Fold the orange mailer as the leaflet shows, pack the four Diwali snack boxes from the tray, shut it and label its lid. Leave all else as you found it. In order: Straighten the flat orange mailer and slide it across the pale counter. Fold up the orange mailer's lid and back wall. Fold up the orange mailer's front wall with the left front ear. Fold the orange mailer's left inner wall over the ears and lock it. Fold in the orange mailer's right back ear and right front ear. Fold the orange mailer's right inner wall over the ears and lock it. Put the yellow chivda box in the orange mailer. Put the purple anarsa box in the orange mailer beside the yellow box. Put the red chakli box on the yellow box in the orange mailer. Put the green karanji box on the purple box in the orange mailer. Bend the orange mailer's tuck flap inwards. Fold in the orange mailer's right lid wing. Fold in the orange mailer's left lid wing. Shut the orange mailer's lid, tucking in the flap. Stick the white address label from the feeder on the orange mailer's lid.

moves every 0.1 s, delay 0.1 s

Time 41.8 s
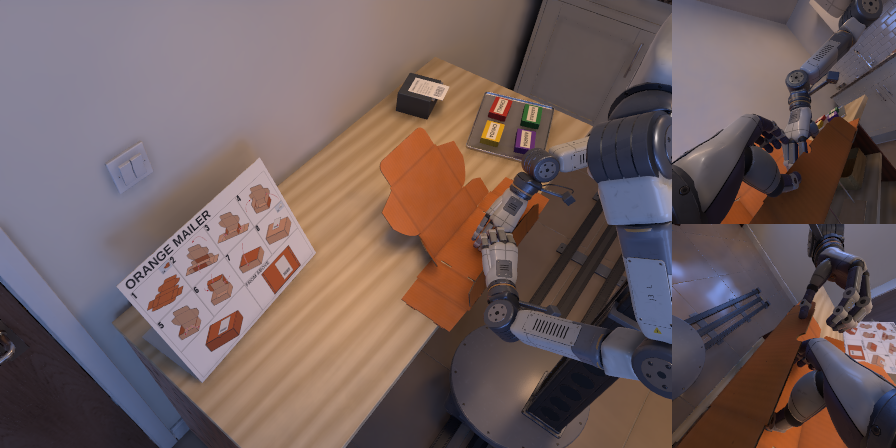C552 R601772453479597511446498416091t510493623i517600624m504598625r488599622l473598606e698705487 L595753429509565576493576436046t517483624i521422626m504422625r488422622l473420609e628691333

L492505483500503501500t494497499
L491507475500504500500t495500500
L490509468500505500500t496503500
L487512463500505500500t496504500
L484511464500505500500t497505500
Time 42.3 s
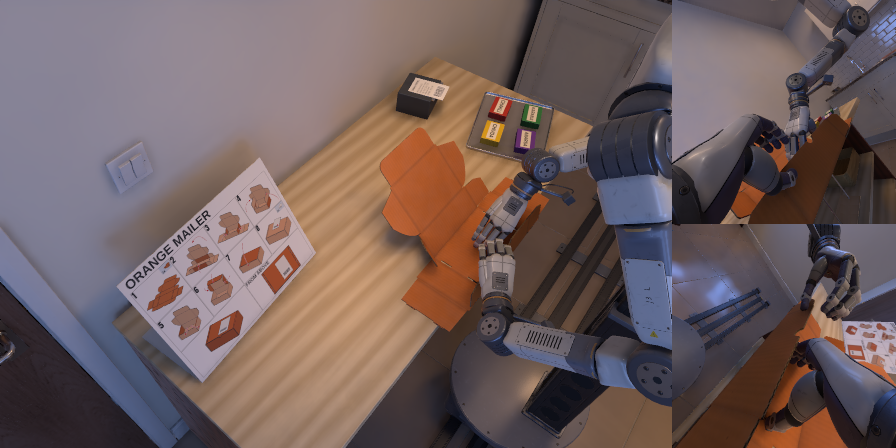C552 R601772453479597511446498416091t510493623i517600624m504598625r488599622l473598606e698705487 L592755420513564575488576437041t514478624i521422626m504422625r488422622l473420609e624690329

L480509469500505500500t497505500e477499490
L479501488t498504500
L482493508500502500500t499503500
L492488526
L503487532t500500501
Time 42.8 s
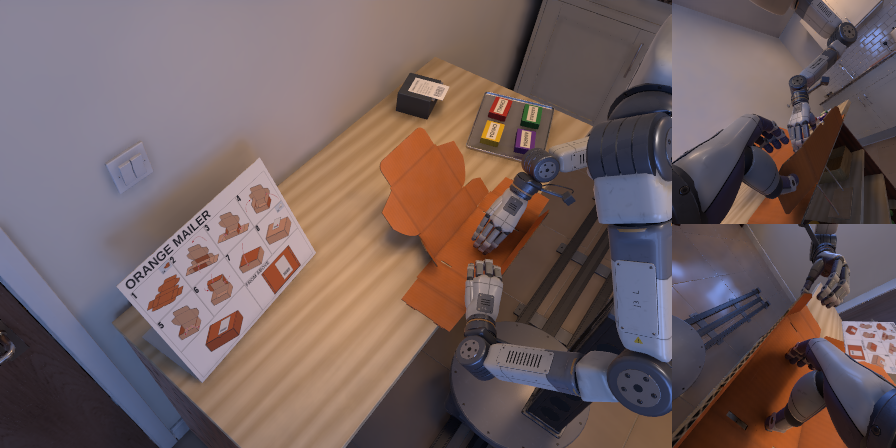C552 R601772453479597511446498416091t510493623i517600624m504598626r488599622l473598606e698705487 L584757410518564575485577438048t513486624i521422626m504422625r488422622l473420609e615690326

L510491529
L511494520t502504500i500493499m500493500r500493500l500493500
L504498507500500500500t502514499i500484499m500484500r500484500l500486498
R506514500i502498501m500501500 L495500495500501500500t502515499l500487498
R505509501500500496500t505501501i502500501m500502500r500502500l499503499 L483501485499502500500t502513499m500491500e485497493
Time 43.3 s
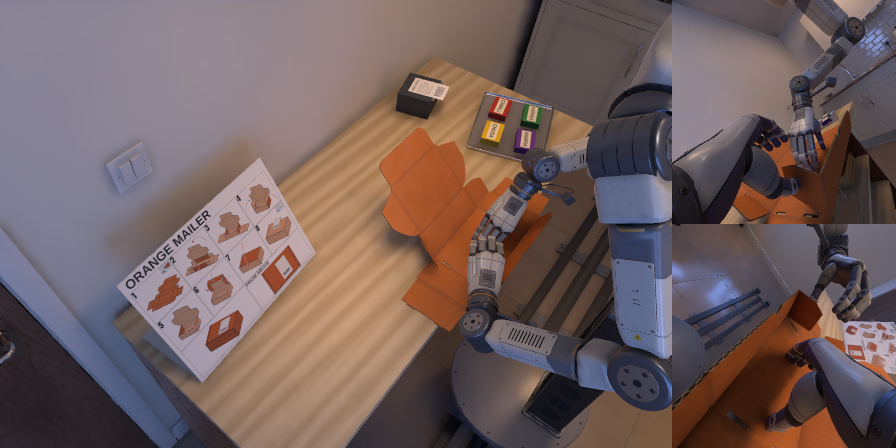C552 R601772453479597511446498416091t510493623i517600624m504598625r488599622l473598606e698705487 L587752422518564574484577438062t513493624i521416625m504416625r488415622l472412609e617691328

R505503501t505497501i502503501m500506500r500505500l499505497 L474499480499502500500t502507499e479496490
R503491501501502497500t506494500m501507500r500507500l499506497 L466496475498502501500t501501500e475495488
R501480500501504497500t505494499i503504499m501507500 L464495470497502501500t500496500e475493488
R499473499500508497500i503503499 L467498462497503501500t500495501e475491488
R500476497498512496500m500501500 L471505457497503501500e477492490
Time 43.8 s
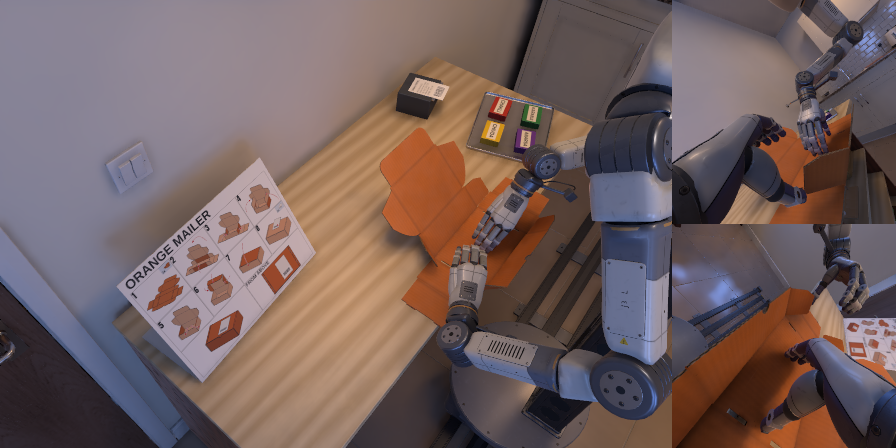C552 R601768454483598512444501417096t515489623i519603625m504605625r488606622l471604603e699705486 L574751411520567572481575436082t515504624i521406625m504407625r488406622l472406607e608689324

R501482494497515495500t500499500i501501500 L476515458e480497496
R501486493497517494500 L480522462498501500500
R502489493497518493500 L487527473
R502490493497519493500e504501464 L493528484499501500500
R502490493497519494500 L498523493
